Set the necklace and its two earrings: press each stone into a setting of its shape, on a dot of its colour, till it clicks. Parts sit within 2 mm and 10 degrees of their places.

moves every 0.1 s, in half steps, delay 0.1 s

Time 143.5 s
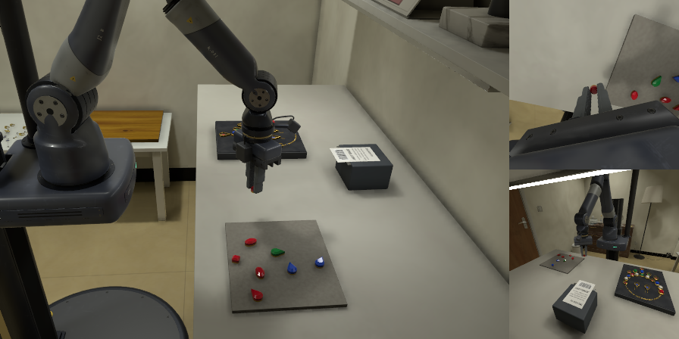C531 R505639454499600500562500422014e453514455

R497500622500492500500
R497500622502492501500
R497498622503492499500
R499498623503494499500
R497500622502494501500
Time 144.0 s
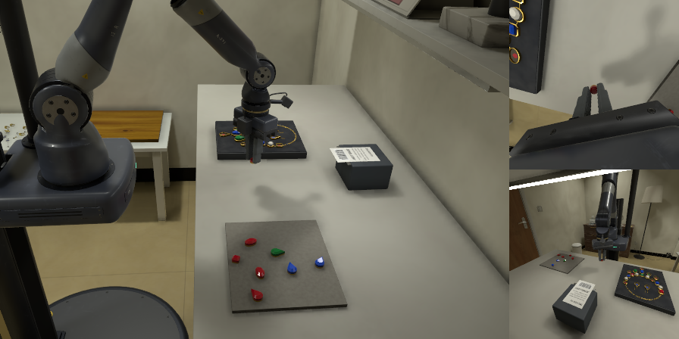C531 R504639487499600500568500427014e453515471

R498500620502492501500
R497500622502492501500
R498498620503492499500
R498498620503492499500
R497502618502494501500
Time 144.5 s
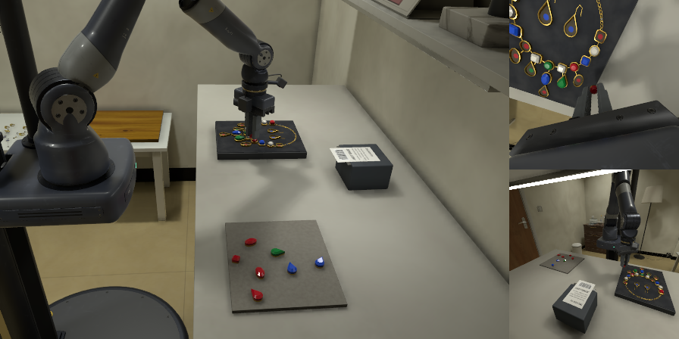C531 R503639521499600500573500431014e453521488

R497506618500494500500
R499510601500494500500
R499512582503494499500
R499510556503496499500
R499506534
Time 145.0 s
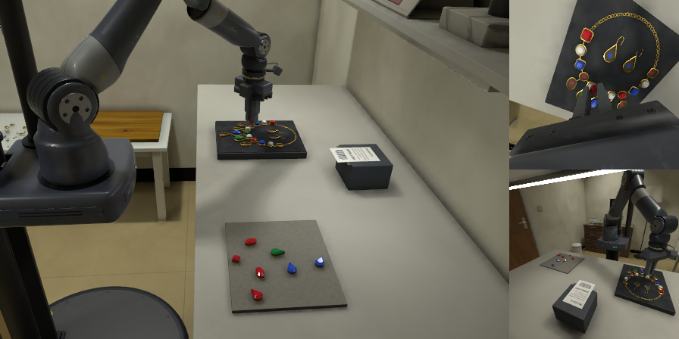C531 R503642550499600500577500436014e454532504

R499504513
hold
hold
hold
hold
